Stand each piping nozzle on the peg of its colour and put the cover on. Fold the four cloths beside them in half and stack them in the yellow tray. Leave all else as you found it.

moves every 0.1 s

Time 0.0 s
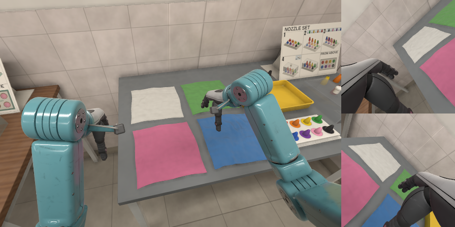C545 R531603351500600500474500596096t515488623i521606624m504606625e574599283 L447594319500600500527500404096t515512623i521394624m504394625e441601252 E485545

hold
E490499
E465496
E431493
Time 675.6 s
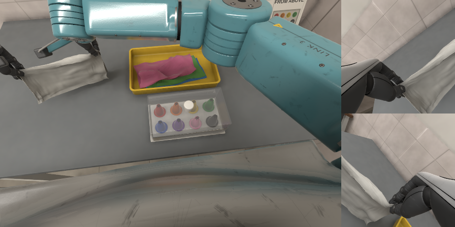C566 R436591344495599511460488591000t513538625i523547625m503549626e521546309 L387592322497600505540505409000t519450622i522434629m504453626e361538234 E491566

R507500482 L506500483497500499500
R508500482498500499500 L507501483497500499500
R507500483 L507500483497500499500
R507500483 L507500484497500498500
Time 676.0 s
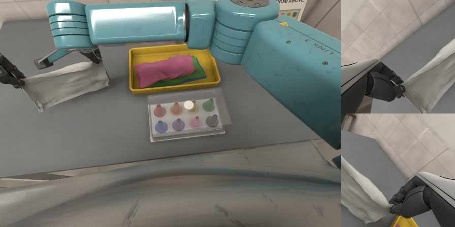C566 R439591337496599510460490591000t513538625i523547625m503549626e524546311 L390592314499600501540501408000t519450622i522434629m504453626e360536230 E491566

R508501483499499499500 L507501484497500498500
R508503483498498499500 L507502483496500499500
R507503483498498499500 L507503483496500499500
R507503483498498499500 L507503484497500498500
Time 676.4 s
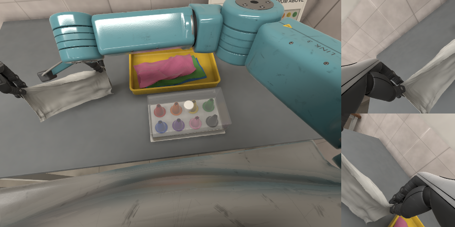C566 R442592329497600507458492590000t513538625i523547625m503549626e527547312 L393593307501600496540496409000t519450622i522434629m504453626e360535227 E491566

R507503483498498499500 L507503484497500498500
R508503483498498499500 L507503484496500499500
R508504484498498499500e506500502 L507504483496500499500
R508506484499498499500 L507505484497500498500
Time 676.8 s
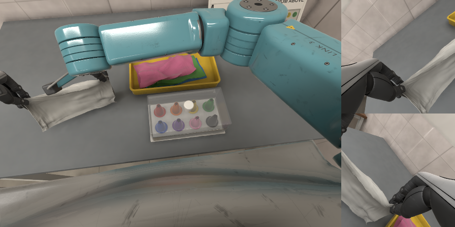C566 R445593323498600505455494589000t513538625i523547625m503549626e530549312 L396594300503600492540491409000t519450622i522434629m504453626e360533224 E491566

R507508484499497499500 L506506484497500498500
R506510487499497500500 L505508486
R503513495500497500500 L503512492
R499516502 L501516498
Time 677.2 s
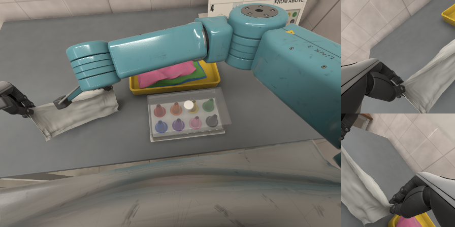C566 R447599318498600505451495587000t513538625i523547625m503549626e532551312 L398599295505599489540488409000t519450622i522434629m504453626e360533222 E491566

R497516508500498500500 L498517504
R495515511500498500500 L496515509501500501500
R495513513 L495513512
R494513513501499500500 L494512513502500501500
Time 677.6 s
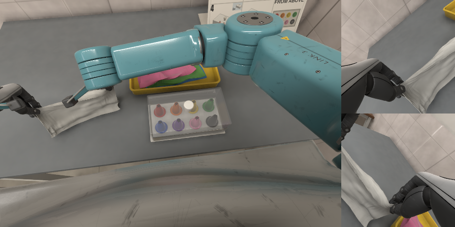C566 R445605322498600505450495586000t513538625i523547625m503549626e531554311 L397605299504599490540489409000t519450622i522434629m504453626e360536225 E491566

R494512514501498501500 L494512513502500501500
R494512514e499513495 L494512512502500501500
R495512514e498513494 L494512513503500501500
R495512514501499500500 L494512513503499501500
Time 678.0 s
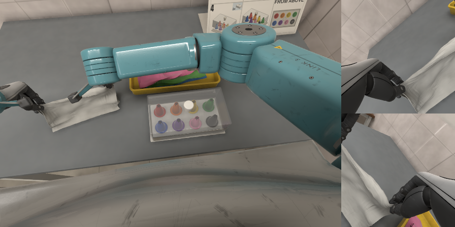C566 R442610328497600505448494586000t513538625i523547625m503549626e530558309 L394611305502600494540493409000t519450622i522434629m504453626e361539228 E491566

R494511514 L494511513503500501500
R494512514501499501500 L494512512503500501500
R494512514501498501500 L494512513503500501500
R494512514 L494512513503500502500e501504509
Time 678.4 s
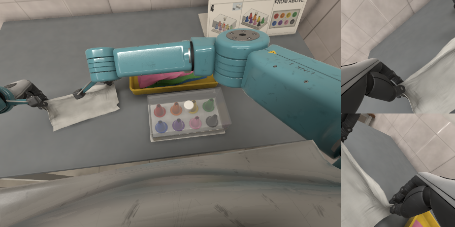C566 R440615334496600506447493584000t513538625i523547625m503549626e528560308 L392616310501600497540497408000t519450622i522434629m504453626e361542231 E491566

R494513513501499501500 L494512513
R494513513 L494511513
R495513513501500501500 L494512512501500500500
R495512513 L494512512
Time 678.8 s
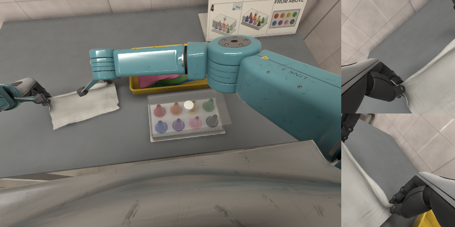C566 R437621339495600507446491584000t513538625i523547625m503549626e525561306 L389621316500600499540499408000t519450622i522434629m504453626e362544235 E491566

R495512513501500501500 L495513512
R495513513 L494512512
R495513512 L495511511
R496511510501500500500 L495510510
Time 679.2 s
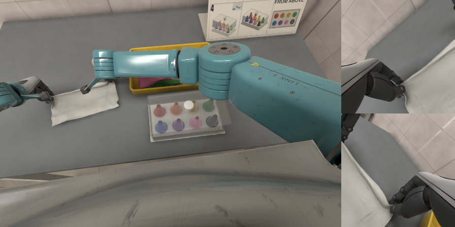C566 R435626345495600508447491584000t513538625i523547625m503549626e521563303 L387626321500600499540499408000t519450622i522434629m504453626e363547239 E491566

R497508507 L496508507
R498505505 L498505505
L499503503
R500501501
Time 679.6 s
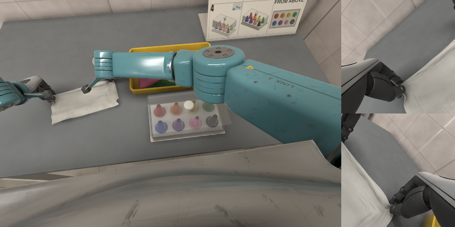C566 R434628346495600508447490584000t513538625i523547625m503549626e518563301 L386628323500600499540499408000t519450622i522434629m504453626e364549241 E491566

hold
hold
Rt503515495i497493497m501497498 L499499500t495514503i499512495m500490499
R500499501t503505497i499503500m501505499 Lt494523504i499507495m501483499
Rt502494499i500514501m501513500 L499498501t494531503i499500494m501478499
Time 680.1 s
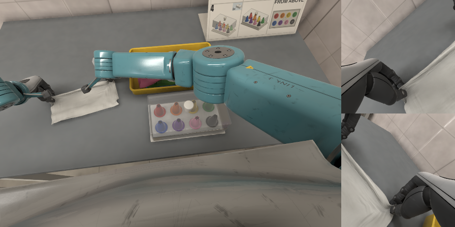C566 R434628347495600508447490584000t512537625i521548625m504552625e518563301 L386628323500600499540500408007t516464625i521443625m504442624e364549241 E491566

R500498501t503491500i500518501m500515500 Lt495526500i499493496m501481499
R499498500t503489500i499518499m500512500 L500499502t499509499i500493500m500494500
Rt501493500i499510499m500506500 L500499501t501496499i500496502m499501501
Ri500503500 Lt502491500i500498503
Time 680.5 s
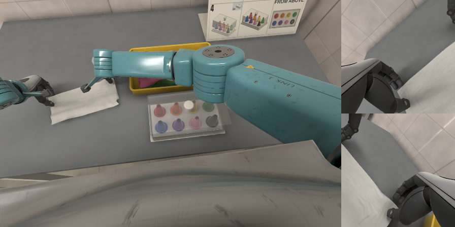C566 R434627347495600508447490584024t516528624i521567625m504566625e518563301 L386627323500600499540499408028t514477624i521435624m504432625e364549241 E491566

Lm500503501
Rt499500500i500499500
hold
Rt500501500
hold
R500499500
R500497500 L500498500
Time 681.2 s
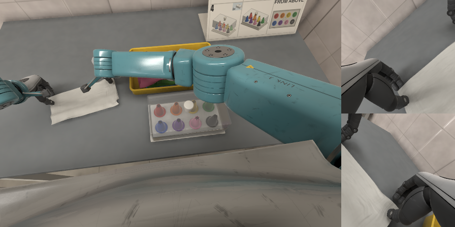C566 R434627347495600508447490584023t515528624i521566625m504566625e518563301 L386627323500600499540500408023t515472624i521434625m504434625e364549241 E491566

R501494500 L500495500
R501492500 L500491500
R500490500 L500489500
R500488500 L500489501
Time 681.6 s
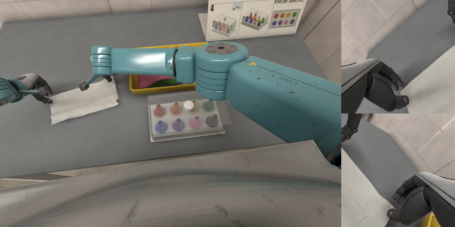C566 R434624346495600508447490584023t515528624i521566625m504566625e519562302 L386624323500600499540500408023t515472624i521434625m504434625e364547241 E491566

R500488501e502492506 L500490500
R500490500 L500490500
R500491500 L500491500
R500493500 L500494500
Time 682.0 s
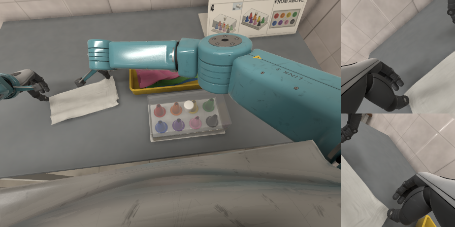C566 R434619346495600508447490584023t515528624i521566625m504566625e520559304 L386620323500600499540500408023t515472624i521434625m504434625e363546240 E491566

R500496500 L500496500
R500498500
hold
hold
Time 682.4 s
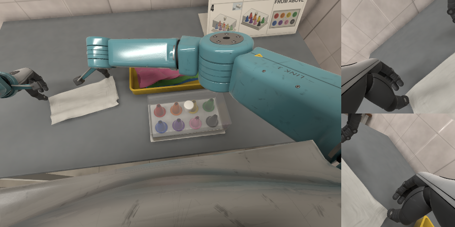C566 R434618346495600508447490584023t515528624i521566625m504566625e520559304 L386618323500600499540500408023t515472624i521434625m504434625e363545240 E491566

hold
R506493501500501500500 L506492502
R513484502500502500500 L512483505500501500500
R521476504500503500500 L519474508500503500500
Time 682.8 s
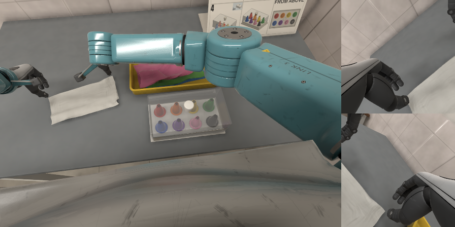C566 R437615347495599509448490585023t515528624i521566625m504566625e524558307 L388615324500600499540500408023t515472624i521434625m504434625e363545240 E491566

R526472504500504500500 L524470510500503500500
R529473506499504500500e530487516 L529472511499503500500e505496518
R532476507499504500500 L533476513500503500500e507498524
R536483510498506499500 L536483515500504500500e510502528
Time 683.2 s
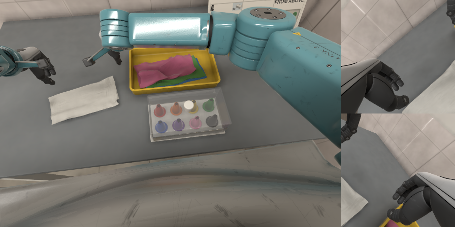C566 R451603350495600508454490588023t515528624i521566625m504566625e536553313 L402603330500600499535500406023t515472624i521434625m504434625e365544248 E491566

R538488511497507498500 L539490515500505500500
R539492512497508498500 L539494516500505500500
R539494513497508499500 L540495517500505500500
R539496513497507499500 L540495517500505500500
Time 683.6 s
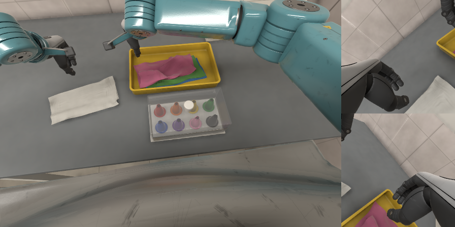C566 R466599354498600505463494593023t515528624i521566625m504566625e549551316 L417600336500600499528499404023t515472624i521434625m504434625e371547261 E491566

R540496513497507499500e529494502 L540495516500505500500
R540496513497508499500e528493501 L540496516500505500500
R540496513497508498500e527494500 L540496516500504500500
R539498513497507498500e526496499 L539498517499504500500
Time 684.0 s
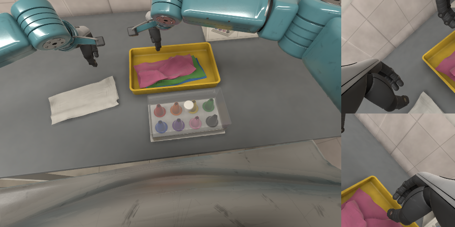C566 R485598360500600500475500597023t515528624i521566625m504566625e561549316 L436598344500600499521499402023t515472624i521434625m504434625e381549274 E491566

R539499514496506499500e525496498 L539499518498505499500e528500528
R539501515495506499500 L539501518497505499500e531499527
R539503515495506499500 L539503518496504499500e533500525
R535504514496506499500 L535504517496503499500
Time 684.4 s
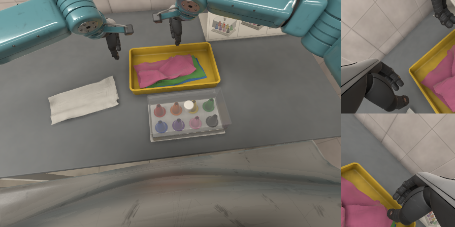C566 R502598366501600494483506598023t515528624i521566625m504566625e572548315 L453599351500600493515493401023t515472624i521434625m504434625e394549286 E491566

R530503512496505499500 L530503515496503499500
R523502509497504499500 L522502511
R516502506 L516502507499502500500
R508502503499501500500 L508501504
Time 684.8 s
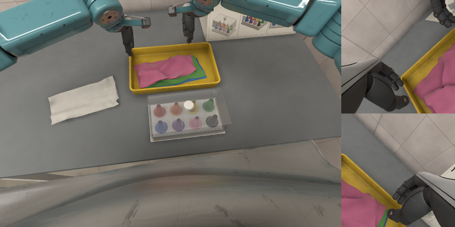C566 R511599370501600490488510599023t515528624i521566625m504566625e577548314 L462600355500599490511490401023t515472624i521434625m504434625e404550291 E491566

hold
hold
hold
hold
hold
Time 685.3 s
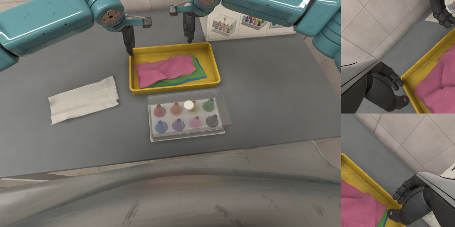C566 R511599370501599490488510599023t515528624i521566625m504566625e577548314 L462600356500599490511490401023t515472624i521434625m504434625e405550292 E491566

R501504496501500500500t500493500i500506500m500506500 L501505496501500500500t500501500i500499500m500499500
R502510492503500500500t500492500i500508500m500508500 L503511492503500500500
R504516488504500500500 L504516488504500500500
R505519485505500500500m500503500 L506518486506500501500
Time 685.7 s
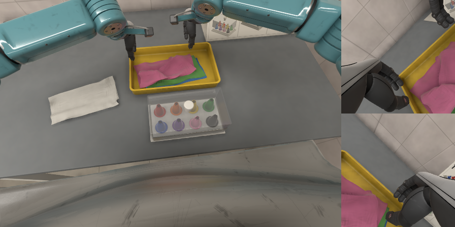C566 R512603367501600493488507599037t515521624i521573625m504573625e580550312 L463604353500600493511493401024t515473624i521433625m504433625e404552290 E491566

R505521483506500501500 L506521484507500501500
R504521483506500501500 L506521484506500501500e497512493
R504522484505500501500 L505522485506500500500e498512494
R503522486504500501500 L505522487505500500500
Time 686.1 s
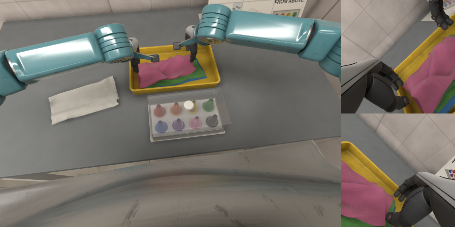C566 R513612360500600502488498599038t515520624i521574625m504574625e585556308 L465613347499600503511503401025t515473624i521433625m504433625e403558287 E491566

R502521490e504509495 L503521491503500500500
R501519494e500506497 L502519495
R501515497e499505498 L501515497
R500511498 L500511498
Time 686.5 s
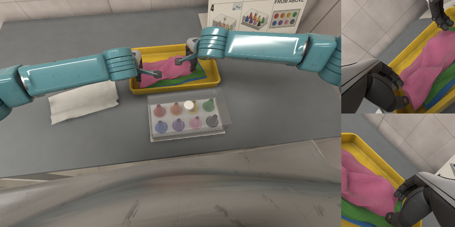C566 R514620357499600504488496599038t515520624i521574625m504574625e586559306 L466620344499600506511506401025t515473624i521433625m504433625e403563285 E491566

R500506499
L500502500
L500500500
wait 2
R500501500 L500502500
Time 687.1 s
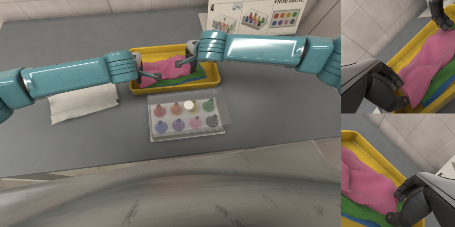C566 R514622357499600504488496599038t515520624i521574625m504574625e585560306 L466622343499600506511506401025t515473624i521433625m504433625e403564285 E491566

R500503500 L500503500
R500504500 L500505500
R500504500 L500505500
R500505500 L500506499
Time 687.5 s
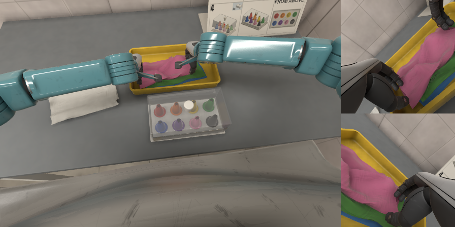C566 R514623357499600503488496599038t515520624i521574625m504574625e585561306 L466624343499600506511506401025t515473624i521433625m504433625e404564284 E491566

R500505500 L500506499
R500505500 L500506499
R500505500 L500506500
R500505500 L500506500
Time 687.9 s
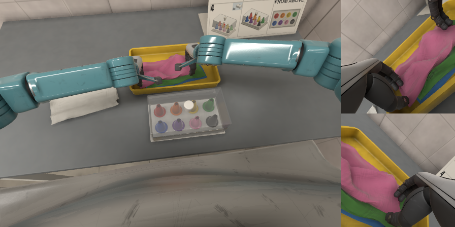C566 R514625357499600504488496599038t515520624i521574625m504574625e585562305 L466626343499600506511506401025t515473624i521433625m504433625e404566284 E491566

R500504500 L500504499
R500503500 L500503499
hold
hold
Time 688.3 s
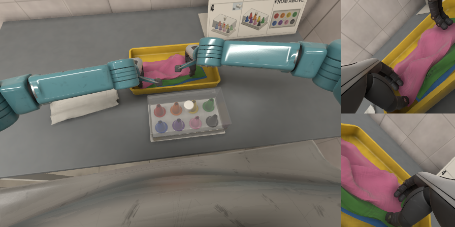C566 R514627357499600504488496599038t515520624i521574625m504574625e584562305 L466628343499600506511506401025t515473624i521433625m504433625e404566284 E491566

R500500500
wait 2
L501501500
hold
L501502501
L501502501i501500500
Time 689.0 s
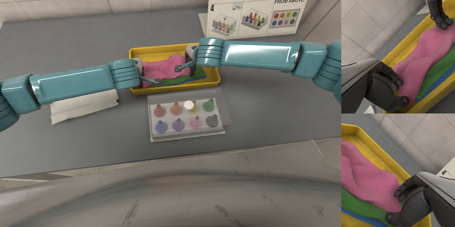C566 R514627357499600504488496599038t515520624i521574625m504574625e585562305 L466628343499600506511506401025t515473624i521434625m504433625e405567284 E491566

hold
Lt501500500
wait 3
Lt500495500i500505500m500505500
hold
Lm500505500
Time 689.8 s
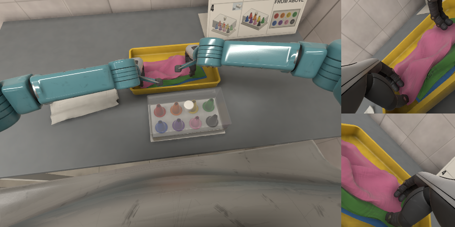C566 R514627357499600504488496599038t515520624i521574625m504574625e585562305 L466628343499600506511506401018t515470624i522436626m504437625e405567284 E491566

L500502499t500496500i499506500m500505500
Lt500496500m500505500
Lt500496500i500506500m500505500
Lt500496500i500507500m500506500
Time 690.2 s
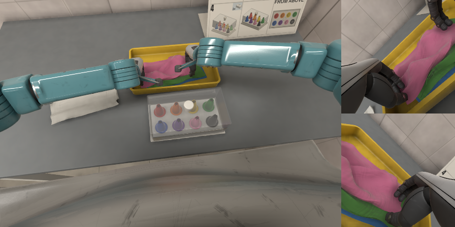C566 R514627357499600504488496599038t515520624i521574625m504574625e584562305 L467628343499600506511506401008t515465624i521441626m504443626e405567284 E491566

Lt500496500i500507499m500505500
Lt500495500i500508499m500506500
Lt500495500i500508499m500506500
L500502500t500495500i500507499m500506500
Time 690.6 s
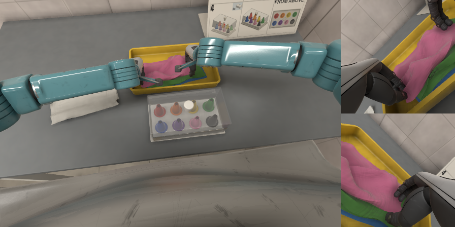C566 R514627357499600504488496599038t515520624i521574625m504574625e584562305 L466628343499600506511506401000t515463625i522447626m504449626e405567284 E491566

Lt500493499i500502499
Lt501486495i499511496m500506497
L500501499t503473489i498518492m501510494
Lt504464483i497523489m501514492
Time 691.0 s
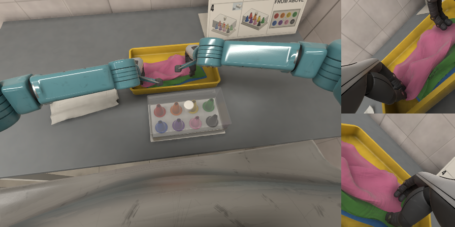C566 R514627357499600504488496599038t515520624i521574625m504574625e584562305 L467628343499600506511506401000t513460624i520450625m505455624e405567284 E491566

L500502500m501511494
Lt506469485
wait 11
L500502500
hold
hold
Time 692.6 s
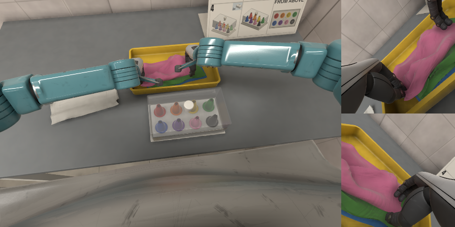C566 R514627357499600504488496599038t515520624i521574625m504574625e584562305 L467628343499600506511506401000t513458624i521452625m504456624e405567284 E491566

hold
L500500500
L500498500
L501495500
L501492501
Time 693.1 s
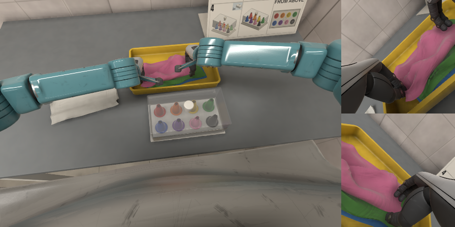C566 R514627357499600504488496599038t515520624i521574625m504574625e585562305 L467627343499600506511506401000t513457624i521451625m504456624e405566284 E491566

L500491501
L500491501
L500491501
L501492500
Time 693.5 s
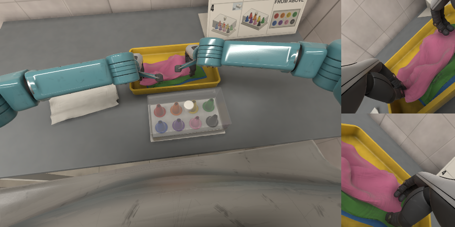C566 R514627357499600504488496599038t515520624i521574625m504574625e585562305 L467623344499600506511506401000t513457624i521451625m504456624e404565284 E491566

L500493500
L500494500
L500495500
L500496501
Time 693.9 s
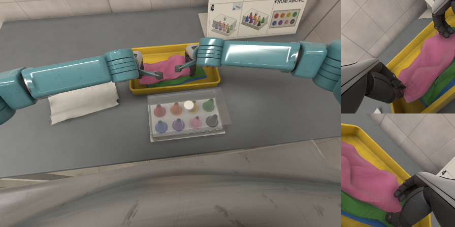C566 R514627357499600504488496599038t515520624i521574625m504574625e585562305 L467620343499600506511506401000t513457624i521451625m504456624e404564285 E491566

L500498501
hold
hold
R500500501500496500500t500494500i500505500m500506500
R500500502500492500500t500491500i500508500m500508500
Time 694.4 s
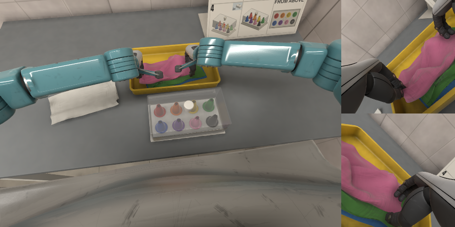C566 R514627357499600504486496599040t515519624i521575625m504575625e585562305 L467620344499600506511506401000t513457624i521451625m504456624e404564285 E491566

R500500503500487500500
R500500503500484500500m500504500
R500500503500484500500
R500499503500486500500
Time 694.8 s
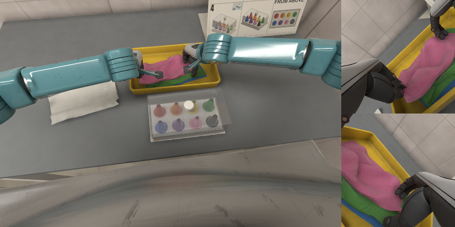C566 R514627358499600503468496595055t515512624i521581625m504582625e588560305 L467620344499600506511506401000t513457624i521451625m504456624e404564285 E491566

R500499503500490500500
R500500502499493500500e500493503
hold
R500500501500499500500
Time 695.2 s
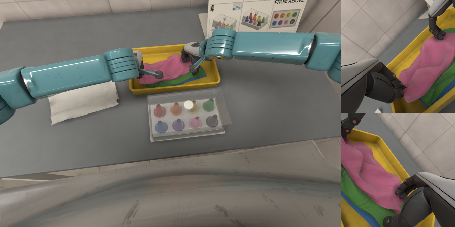C566 R514626359499600503455497589055t515512624i521581625m504582625e589557305 L467620344499600506511506401000t513457624i521451625m504456624e404564285 E491566

hold
hold
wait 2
R499500499
hold
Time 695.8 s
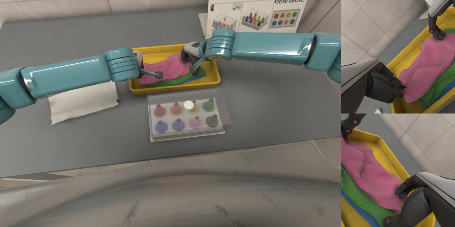C566 R514627359499600503455497589055t515512624i521581625m504582625e589557305 L467620344499600506511506401000t513457624i521451625m504456624e404564285 E491566

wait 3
R500501500
hold
hold
R500501500
hold
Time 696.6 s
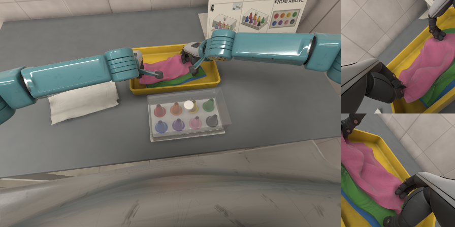C566 R514627359499600503455497589055t515512624i521581625m504582625e588557305 L467620344499600506511506401000t513457624i521451625m504456624e404564285 E491566

hold
hold
hold
hold
R500501500i500501501
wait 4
R500500500
R501499500500499500500i500500499
R502498501499498500500
